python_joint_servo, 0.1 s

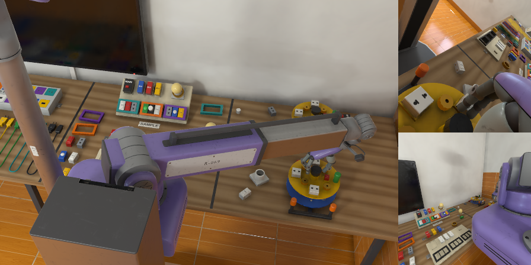R joints 59 80 265 15 -114 -156, 400 -518 125, 0 0 -100, -16 99 0, 43, tips 15 18 122, 24 77 123, 6 77 123, -9 32 78, -19 32 70. Torso joints 702. Base. Camera -623 -305 1312, 68 13 -72, 19 -98 0
arm.servo_j([1.023, 1.388, 0.265, 0.254, -1.984, -2.722])
arm.gripper.move(0.043)
arm.move_thumb(0.015, 0.018, 0.122)
arm.move_index(0.024, 0.077, 0.123)
arm.move_middle(0.006, 0.077, 0.123)
arm.move_ring(-0.009, 0.032, 0.078)
arm.move_little(-0.019, 0.032, 0.070)
torso.move(0.702)
base.move(0.000, 0.000, 0.000)

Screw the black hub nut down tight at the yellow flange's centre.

arm.servo_j([1.025, 1.388, 0.265, 0.263, -1.981, -2.706])
arm.gripper.move(0.040)
arm.move_thumb(0.015, 0.020, 0.122)
arm.move_index(0.024, 0.074, 0.123)
arm.move_middle(0.006, 0.075, 0.123)
arm.move_ring(-0.009, 0.031, 0.078)
arm.move_little(-0.018, 0.032, 0.070)
